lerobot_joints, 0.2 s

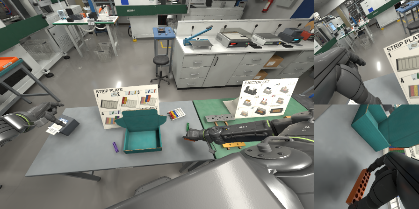R joints 30 83 -91 115 -25 -8 58, 310 -313 56, 21 -12 -97, 53 85 1, 47, tips 13 -3 105, 13 76 106, 6 38 53, -8 34 48, -18 34 44. L joints 114 82 -122 131 40 -44 78, 498 275 355, 29 -22 -93, -96 -7 -29, 59, tips 13 10 103, 13 -86 105, 5 -36 62, -9 -34 56, -18 -33 50. Torso joints 909. Base. Head -19 50. Camera 125 -25 725, 61 -21 -77, -33 -95 0
{"right_j1.pos": 30.0, "right_j2.pos": 82.6, "right_j3.pos": -91.2, "right_j4.pos": 114.7, "right_j5.pos": -24.8, "right_j6.pos": -8.4, "right_j7.pos": 57.9, "right_grip.pos": 59, "right_thumb_x.pos": 13.1, "right_thumb_y.pos": -3.1, "right_thumb_z.pos": 104.7, "right_index_x.pos": 13.0, "right_index_y.pos": 76.2, "right_index_z.pos": 105.6, "right_middle_x.pos": 5.5, "right_middle_y.pos": 37.7, "right_middle_z.pos": 53.2, "right_ring_x.pos": -8.3, "right_ring_y.pos": 34.0, "right_ring_z.pos": 48.1, "right_little_x.pos": -18.0, "right_little_y.pos": 34.0, "right_little_z.pos": 43.6, "left_j1.pos": 114.4, "left_j2.pos": 82.4, "left_j3.pos": -122.1, "left_j4.pos": 130.6, "left_j5.pos": 40.2, "left_j6.pos": -44.1, "left_j7.pos": 77.9, "left_grip.pos": 73, "left_thumb_x.pos": 12.7, "left_thumb_y.pos": 10.1, "left_thumb_z.pos": 103.4, "left_index_x.pos": 13.1, "left_index_y.pos": -86.0, "left_index_z.pos": 104.8, "left_middle_x.pos": 5.0, "left_middle_y.pos": -36.3, "left_middle_z.pos": 62.1, "left_ring_x.pos": -8.6, "left_ring_y.pos": -33.7, "left_ring_z.pos": 55.9, "left_little_x.pos": -18.1, "left_little_y.pos": -33.1, "left_little_z.pos": 50.1, "t1.pos": 909.0, "forward.pos": 0.0, "left.pos": 0.0, "turn_left.pos": 0.0, "pan.pos": -19.0, "tilt.pos": 50.1}

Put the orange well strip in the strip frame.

{"right_j1.pos": 46.0, "right_j2.pos": 79.5, "right_j3.pos": -99.8, "right_j4.pos": 112.3, "right_j5.pos": 1.9, "right_j6.pos": -13.9, "right_j7.pos": 47.7, "right_grip.pos": 40, "right_thumb_x.pos": 13.5, "right_thumb_y.pos": 12.7, "right_thumb_z.pos": 105.9, "right_index_x.pos": 13.8, "right_index_y.pos": 59.6, "right_index_z.pos": 105.4, "right_middle_x.pos": 5.5, "right_middle_y.pos": 37.9, "right_middle_z.pos": 53.0, "right_ring_x.pos": -8.8, "right_ring_y.pos": 33.6, "right_ring_z.pos": 48.5, "right_little_x.pos": -17.6, "right_little_y.pos": 34.2, "right_little_z.pos": 43.3, "left_j1.pos": 114.4, "left_j2.pos": 82.6, "left_j3.pos": -122.1, "left_j4.pos": 130.7, "left_j5.pos": 40.2, "left_j6.pos": -44.1, "left_j7.pos": 77.9, "left_grip.pos": 73, "left_thumb_x.pos": 12.7, "left_thumb_y.pos": 10.2, "left_thumb_z.pos": 103.6, "left_index_x.pos": 13.0, "left_index_y.pos": -88.9, "left_index_z.pos": 103.7, "left_middle_x.pos": 5.0, "left_middle_y.pos": -37.1, "left_middle_z.pos": 61.4, "left_ring_x.pos": -8.7, "left_ring_y.pos": -33.5, "left_ring_z.pos": 55.1, "left_little_x.pos": -17.9, "left_little_y.pos": -33.1, "left_little_z.pos": 50.2, "t1.pos": 909.0, "forward.pos": 0.0, "left.pos": -0.1, "turn_left.pos": 0.0, "pan.pos": -19.0, "tilt.pos": 50.1}
